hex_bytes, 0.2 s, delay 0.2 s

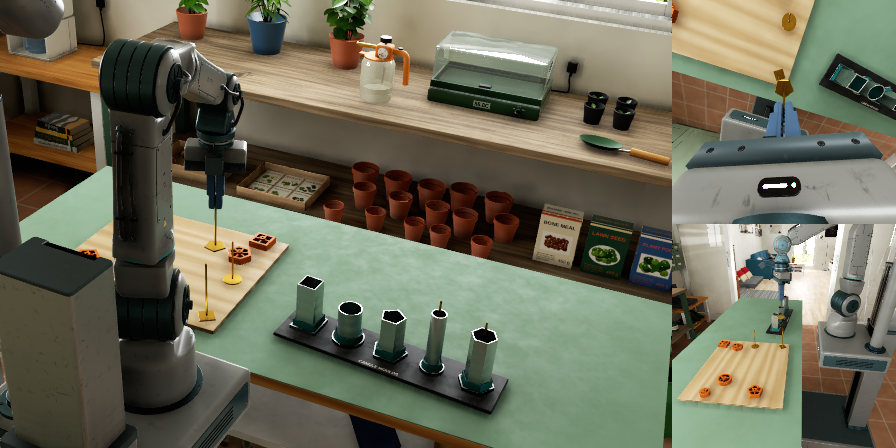R -183 771 1433, -1 100 0, 100 1 3, 3. Base. Camera 1047, 3 49 87, 100 -6 0

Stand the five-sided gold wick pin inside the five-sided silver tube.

739A317DA8157F67DAFF2800800800
